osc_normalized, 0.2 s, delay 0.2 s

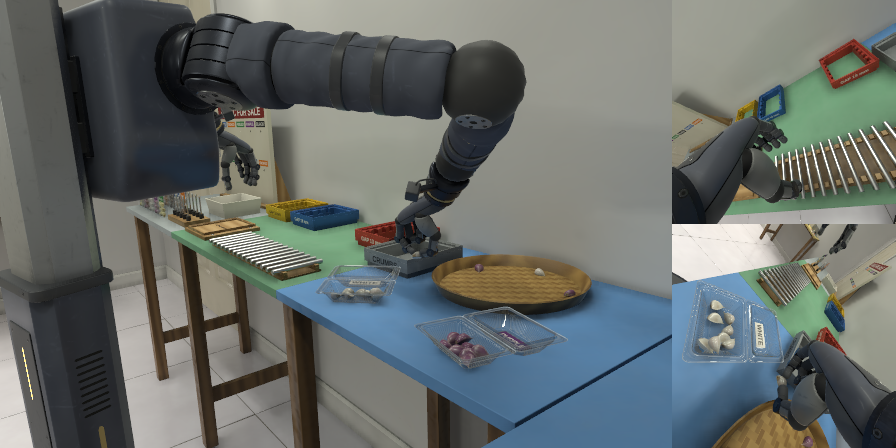R 448 -275 59, 16 -3 -99, 14 99 0, 3, tips 17 33 107, 18 58 108, 7 44 67, -10 41 60, -21 40 54. L 420 220 185, 0 0 -100, -100 0 0, 60, tips 15 -10 124, 21 -84 125, 4 -84 125, -12 -85 122, -27 -87 109. Camera -387 -807 352, 73 65 -22, 66 -75 -5

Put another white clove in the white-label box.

[-0.218, 0.172, -0.014, 0.005, 0.075, 0.051, 0.99, 0.000, 0.000, 0.000, 0.006, -0.007, -0.004, 0.000, 0.000, 0.000, 0.001, 0.004, 0.008, -0.003, 0.000, 0.006, 0.000, 0.000, 0.000, 0.000, 0.000, 0.000, -0.24, 0.000, 0.000, 0.000, 0.000, 0.000, 0.000, 0.000, 0.000, 0.000, 0.000, 0.000, 0.000, 0.000, 0.000, 0.000]
